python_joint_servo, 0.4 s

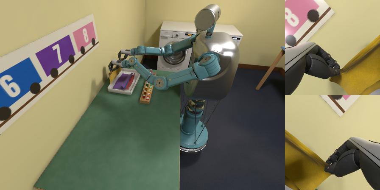R joints 64 9 -46 66 -8 -49 52, 759 -103 196, 57 -1 -82, 82 -1 57, 0, tips 15 35 125, 21 49 125, 4 51 125. L joints 62 5 -41 64 -10 -47 47, 761 91 197, 57 -1 -82, -82 1 -57, 0, tips 15 -39 125, 23 -50 125, 5 -49 126. Torso joints 288. Base. Camera 285 1032 818, 17 -73 -66, -97 -23 1
right.servo_j([1.110, 0.157, -0.806, 1.146, -0.137, -0.849, 0.906])
right.gripper.move(0.000)
right.move_thumb(0.015, 0.035, 0.125)
right.move_index(0.021, 0.049, 0.125)
right.move_middle(0.004, 0.051, 0.125)
left.servo_j([1.081, 0.091, -0.707, 1.120, -0.175, -0.819, 0.820])
left.gripper.move(0.000)
left.move_thumb(0.015, -0.039, 0.125)
left.move_index(0.023, -0.050, 0.125)
left.move_middle(0.005, -0.049, 0.126)
torso.move(0.288)
base.move(0.000, 0.000, 0.000)

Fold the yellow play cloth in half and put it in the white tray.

right.servo_j([1.094, 0.186, -0.800, 1.233, -0.081, -0.927, 0.865])
right.move_thumb(0.016, 0.051, 0.120)
right.move_index(0.020, 0.041, 0.122)
right.move_middle(0.004, 0.047, 0.123)
left.servo_j([1.065, 0.103, -0.706, 1.197, -0.131, -0.904, 0.786])
left.move_thumb(0.017, -0.057, 0.119)
left.move_index(0.020, -0.039, 0.120)
left.move_middle(0.005, -0.045, 0.123)
